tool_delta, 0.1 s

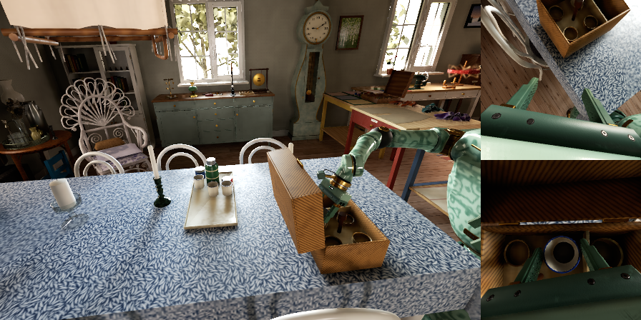R 277 559 670, -48 87 -14, -31 -1 95, 67. L 573 429 423, -40 86 32, 63 0 78, 80. Base. Camera 683, -1 44 90, 100 3 0

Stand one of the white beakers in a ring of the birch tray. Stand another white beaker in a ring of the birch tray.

R501500493 L500500500 B500500500
